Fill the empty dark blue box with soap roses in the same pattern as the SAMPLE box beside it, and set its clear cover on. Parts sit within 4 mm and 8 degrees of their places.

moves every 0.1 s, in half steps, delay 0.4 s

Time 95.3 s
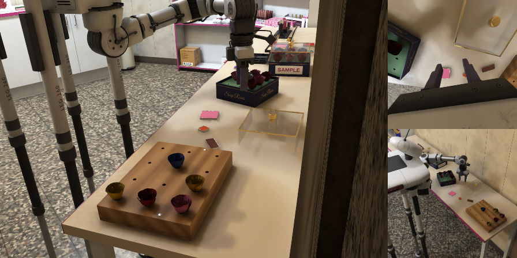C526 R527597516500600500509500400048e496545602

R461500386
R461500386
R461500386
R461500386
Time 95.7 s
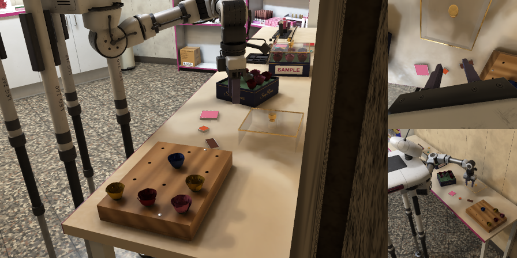C526 R520597492500600501510501400048e506543584

R461500386
R461500386
R459500387
R459500387
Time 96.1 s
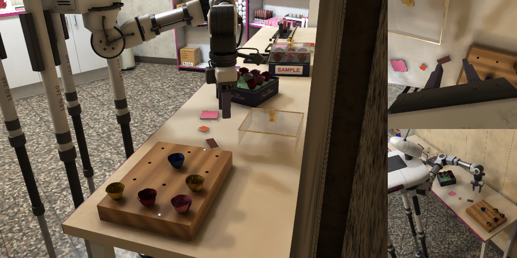C526 R512597469500600500510500400048e512542562

R461500386
R461500386498500501500
R459500387
R460500388
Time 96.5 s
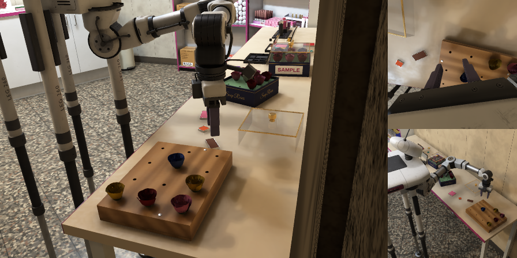C526 R504597446500600501509501400048e512541538

R463500389500500500500
R465502395
R468510409
R474518428
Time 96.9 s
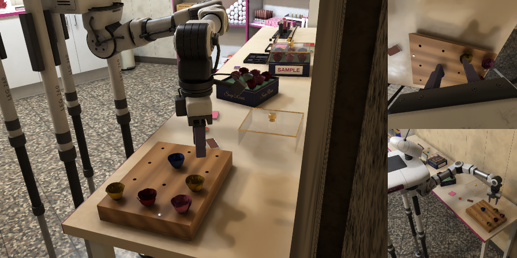C526 R495597420500600500510500400048e503542509

R486528456
R496534478
R501526493
hold
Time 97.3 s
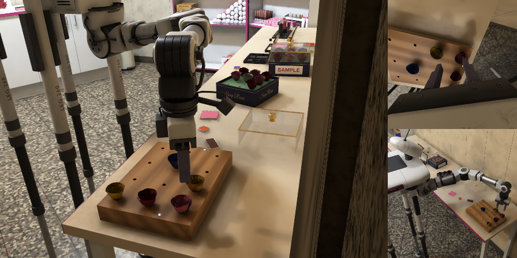C526 R488598401500600501510501400048e490545490

hold
hold
hold
R500520500
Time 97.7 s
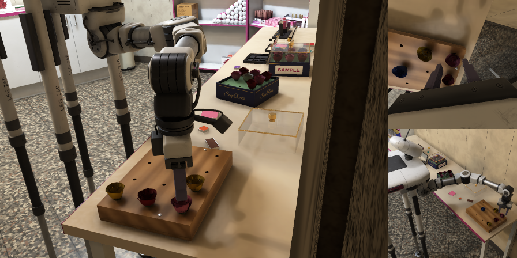C526 R487603398500600500510500400048e488548488

R501538497
R501546497
R503538496
R500524500
R500508500
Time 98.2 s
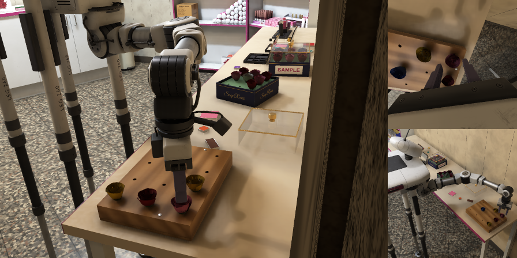C526 R487605398500600500510500400048e489548488

hold
R500500500500500500497
R500500500500500500497
hold
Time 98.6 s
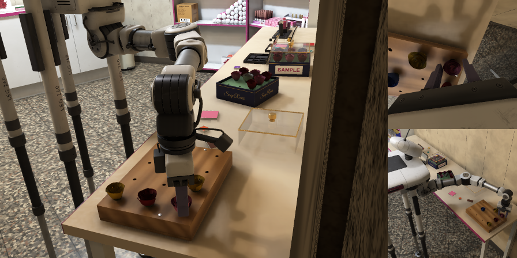C526 R488612397500600500509500400048e489552487

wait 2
R500500500500500500497
hold
R500500500500500500497
hold
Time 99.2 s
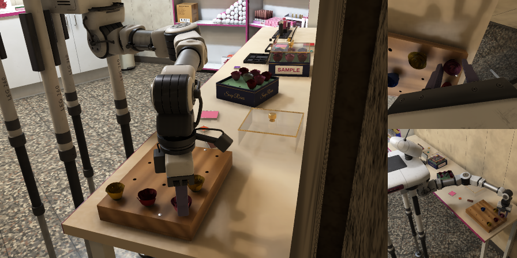C526 R488612397500600500510500400045e489552487

R500500500500500500497
hold
R500500500500500500497
hold
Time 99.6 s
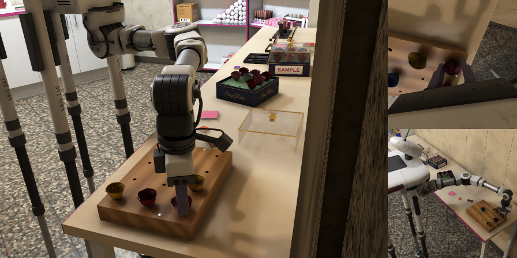C526 R488612397500600500510500400038e489552487

R500500500500500500497
R500500500500500500497
R500500500500500500497
R500500500500500500497
R500500500500500500497
R500496500500500500497
R500476500500500500497
R500450500500500500497
R500422500500500500497
R501408506500500500497
R506408526500500500497
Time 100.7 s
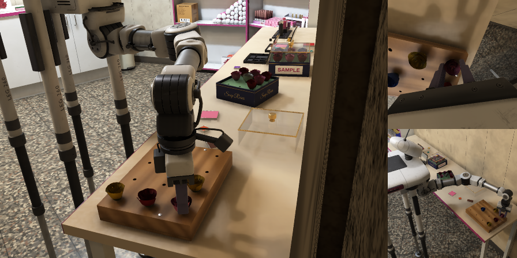C526 R488612397500600500510500400034e489552487

R513424551500500500497
R524452577500500500497
R528478595500500500497
R531494607500500500497
